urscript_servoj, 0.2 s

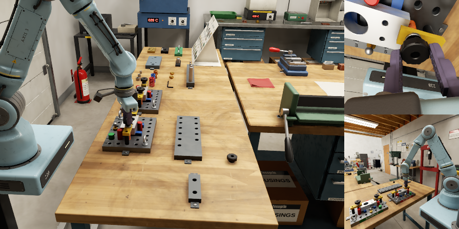R joints -16 22 8 128 -14 35 -11, 412 147 98, 0 1 -100, 49 -87 -1, 33. Torso joints 569. Base. Camera 617 -812 600, -4 89 -45, 100 5 2
servoj([-0.2739, 0.3787, 0.1398, 2.2410, -0.2377, 0.6039, -0.1853])
rq_move(139)
set_torso([0.569])
set_base([0.000, 0.000, 0.0000])

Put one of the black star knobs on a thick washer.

servoj([-0.3836, 0.3882, 0.0018, 2.2166, -0.1375, 0.6122, 0.2149])
rq_move(255)
set_base([0.000, 0.000, -0.0003])
